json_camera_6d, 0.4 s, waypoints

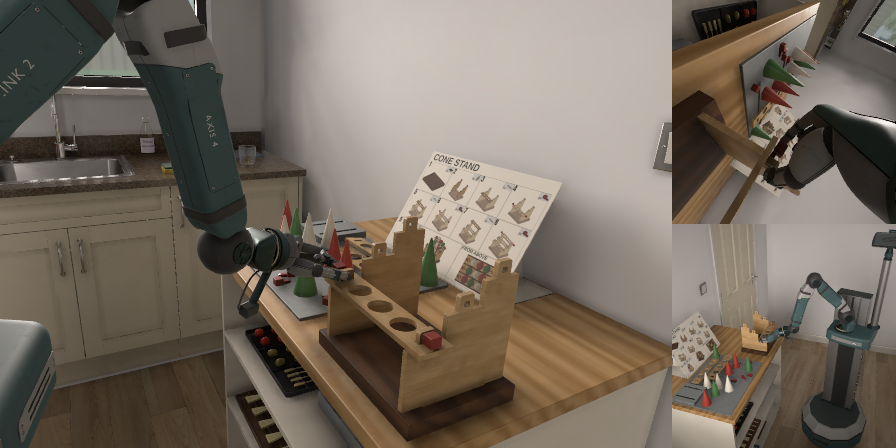R 5 78 831, 91 30 29, -22 -26 94, 27, tips 15 17 124, 15 75 125, 7 44 74. Base. Camera 473, 4 -95 -31
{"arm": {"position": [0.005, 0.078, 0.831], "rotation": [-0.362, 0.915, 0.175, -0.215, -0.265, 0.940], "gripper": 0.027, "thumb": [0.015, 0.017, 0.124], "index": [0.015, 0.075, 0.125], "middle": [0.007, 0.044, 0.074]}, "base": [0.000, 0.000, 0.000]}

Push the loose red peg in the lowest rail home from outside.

{"arm": {"position": [0.006, 0.079, 0.827], "rotation": [-0.358, 0.921, 0.156, -0.216, -0.244, 0.946], "gripper": 0.011, "thumb": [0.016, 0.030, 0.123], "index": [0.016, 0.062, 0.123], "middle": [0.006, 0.043, 0.072]}, "base": [0.000, 0.000, 0.000]}
